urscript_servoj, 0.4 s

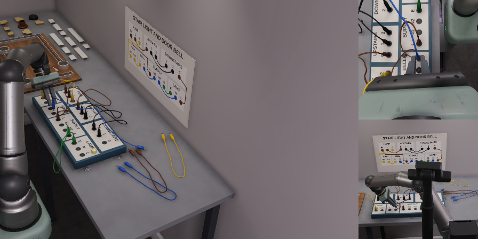R joints -63 24 -4 88 -16 95 147, 315 349 87, 4 -53 -85, -100 -8 0, 12. Torso joints 341. Base. Camera -151 -1177 1168, 49 64 -59, 83 -55 9
servoj([-1.0986, 0.4169, -0.0639, 1.5291, -0.2831, 1.6631, 2.5700])
rq_move(228)
set_torso([0.341])
set_base([0.000, 0.000, 0.0000])

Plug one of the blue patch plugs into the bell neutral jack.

servoj([-1.0990, 0.4201, -0.0636, 1.5352, -0.2815, 1.6545, 2.5733])
rq_move(255)
